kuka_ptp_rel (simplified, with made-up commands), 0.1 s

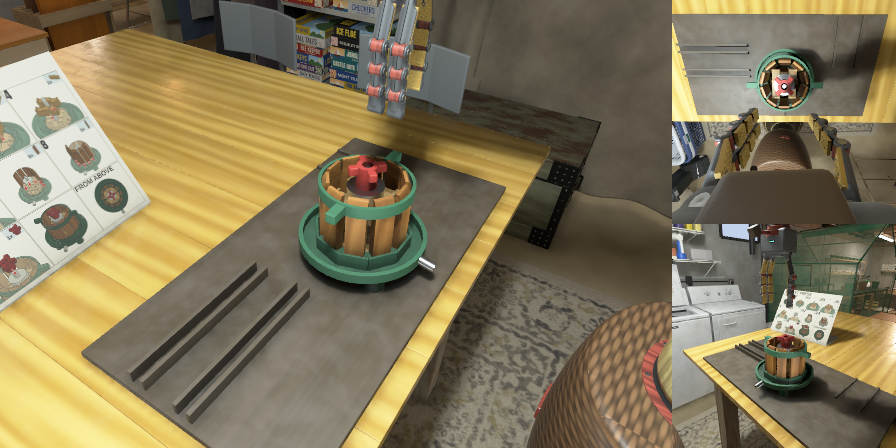R joints -6 -10 24 91 0 74 -5, 500 50 314, 0 1 -100, 18 -98 -1, 80. Torso joints 272. Camera 196 548 558, 49 -60 -63, -76 -64 2

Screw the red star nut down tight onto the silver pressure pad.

END
